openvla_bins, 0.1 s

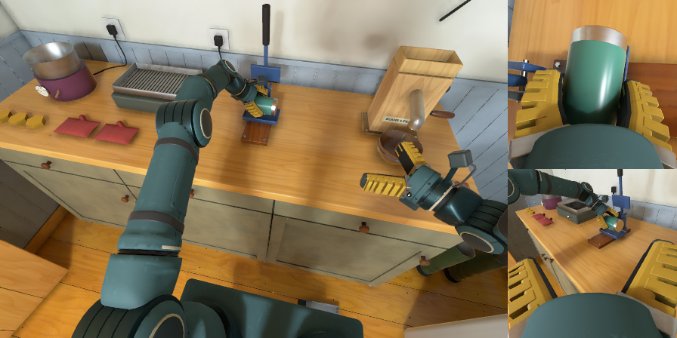R 265 -16 491, -63 -57 53, 77 -54 34, 87. L 27 -248 890, 65 28 71, -20 96 -20, 58. Camera 640, 0 -61 -79

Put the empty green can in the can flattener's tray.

128 128 128 128 128 128 254 128 131 131 128 128 128 162
